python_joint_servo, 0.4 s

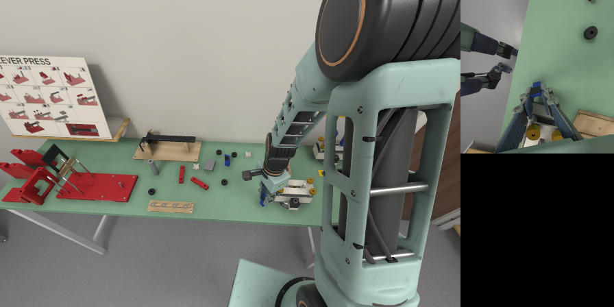R joints -26 28 -5 133 7 20 62, 350 131 59, -1 0 -100, 72 69 0, 19. Torso joints 430. Base. Camera -6 157 712, 61 18 -77, 29 -96 0
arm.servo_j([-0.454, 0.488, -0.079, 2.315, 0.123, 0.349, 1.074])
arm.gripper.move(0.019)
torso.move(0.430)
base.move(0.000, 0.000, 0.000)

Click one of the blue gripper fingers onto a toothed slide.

arm.servo_j([-0.485, 0.360, -0.113, 2.312, 0.097, 0.480, 1.098])
arm.gripper.move(0.009)
